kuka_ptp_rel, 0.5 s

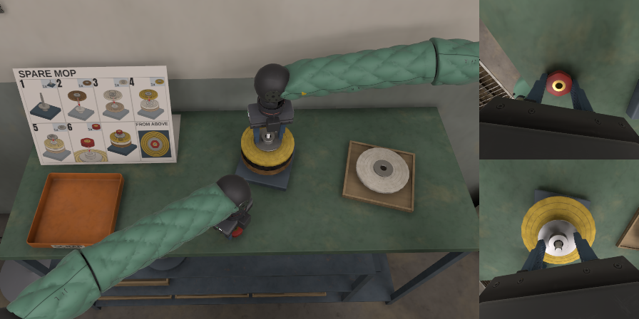R joints 120 20 -111 96 -63 78 -100, 752 48 148, 0 0 -100, -20 -98 0, 56. L joints 119 54 -119 131 99 -75 106, 581 214 18, 0 0 -100, 57 -82 0, 45. Torso joints 454. Camera 196 329 1007, 50 -18 -85, -35 -94 -1

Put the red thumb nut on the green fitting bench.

R: PTP_REL {A1 -0.11, A2 0.21, A3 0.13, A4 0.08, A5 -0.02, A6 -0.23, A7 -0.03}
R: GRIP(16.7)
L: GRIP(61.3)
